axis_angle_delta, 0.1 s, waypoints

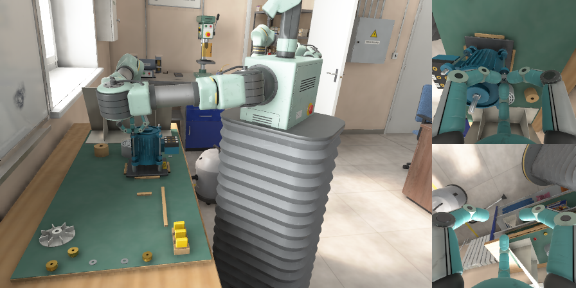R 328 -408 316, 0 0 -100, 13 99 0, 53, tips 0 -34 135, 30 17 136, -30 18 136. L 470 280 189, 0 0 -100, 16 99 0, 12, tips 0 14 132, 12 -7 132, -12 -7 132. Base. Camera -376 1006 576, 51 -78 -36, -82 -56 6

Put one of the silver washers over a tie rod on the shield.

right position: 0.0 0.0 0.0; rotation: -0.06 -0.05 -1.00 1.0; gripper: 5.3; thumb: 0.0 0.0 0.0; index: 0.0 0.0 0.0; middle: -0.1 0.0 0.1
left position: -0.1 0.0 -0.4; rotation: 0.12 -0.92 -0.37 0.1; gripper: 0.0; thumb: 0.0 -0.3 -0.2; index: -0.4 0.3 -0.3; middle: 0.5 0.3 -0.3
base: 0.0 0.0 0.0
